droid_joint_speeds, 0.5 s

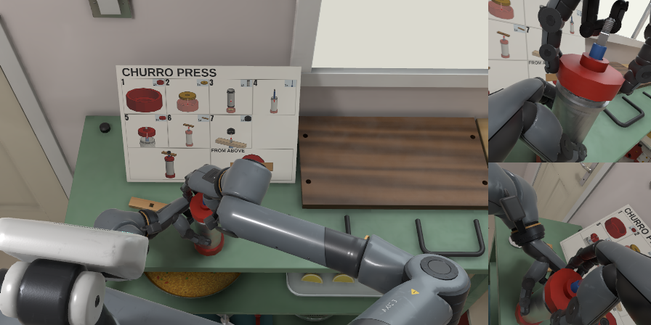R joints 55 45 -78 116 47 -47 28, 471 56 175, -1 0 -100, 46 89 -1, 62, tips 17 8 124, 27 86 124, 6 86 124, -13 41 58. L joints -11 24 -29 109 39 -30 38, 471 53 76, 4 -79 -62, -100 -5 0, 48, tips 17 -15 124, 26 -77 125, 6 -80 125, -14 -43 56. Torso joints 779. Base. Camera -59 -193 1223, 52 17 -84, 31 -95 0

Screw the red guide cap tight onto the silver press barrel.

[-0.39, -0.56, 0.13, -0.10, -1.08, -1.34, 1.76, 0.51, 0.000, 0.000, 0.000, 0.000, 0.000, 0.000, 0.000, 0.000, 0.000, 0.000, 0.002, -0.002, 0.00, 0.00, 0.00, 0.00, 0.00, 0.00, 0.00, 0.66, 0.000, 0.000, 0.000, 0.000, 0.000, 0.000, 0.000, 0.000, 0.000, 0.000, 0.000, 0.000, 0.000, 0.000, 0.000, 0.000]
